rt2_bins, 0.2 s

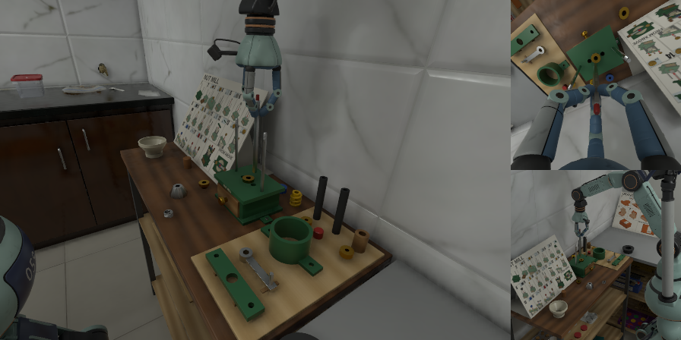R 524 -9 250, 0 0 -100, 85 52 0, 5, tips 0 -10 146, 9 6 146, -10 5 146. Base. Camera 196 -485 394, 51 73 -45, 83 -55 4

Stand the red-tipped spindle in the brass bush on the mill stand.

0 126 129 126 129 128 129 255 128 128 128 128 128 128 128 128 128 128 128 128
